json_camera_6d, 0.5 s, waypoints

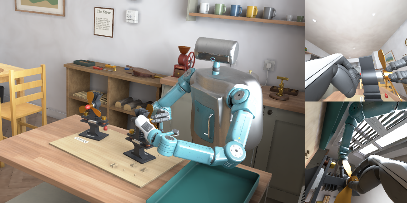R -6 87 1526, -73 14 -67, 65 -19 -74, 15, tips 15 30 124, 21 58 125, 3 62 125. L -71 99 1456, -39 8 92, 59 79 18, 0, tips 21 -44 80, 18 -47 124, 6 -43 74. Base. Camera 707, 7 -95 -29
{"right": {"position": [-0.006, 0.087, 1.526], "rotation": [0.231, 0.972, -0.051, 0.646, -0.192, -0.739], "gripper": 0.015, "thumb": [0.015, 0.030, 0.124], "index": [0.021, 0.058, 0.125], "middle": [0.003, 0.062, 0.125]}, "left": {"position": [-0.071, 0.099, 1.456], "rotation": [0.706, -0.613, 0.356, 0.591, 0.786, 0.182], "gripper": 0.000, "thumb": [0.021, -0.044, 0.080], "index": [0.018, -0.047, 0.124], "middle": [0.006, -0.043, 0.074]}, "base": [0.000, 0.000, 0.000]}

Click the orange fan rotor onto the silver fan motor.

{"right": {"position": [-0.015, 0.089, 1.515], "rotation": [0.231, 0.972, -0.051, 0.646, -0.192, -0.739], "gripper": 0.001, "thumb": [0.017, 0.057, 0.113], "index": [0.020, 0.041, 0.118], "middle": [0.004, 0.051, 0.120]}, "left": {"position": [-0.055, 0.094, 1.473], "rotation": [0.706, -0.613, 0.356, 0.591, 0.786, 0.182], "gripper": 0.000, "thumb": [0.021, -0.044, 0.081], "index": [0.017, -0.048, 0.124], "middle": [0.006, -0.043, 0.074]}, "base": [0.000, 0.000, 0.000]}
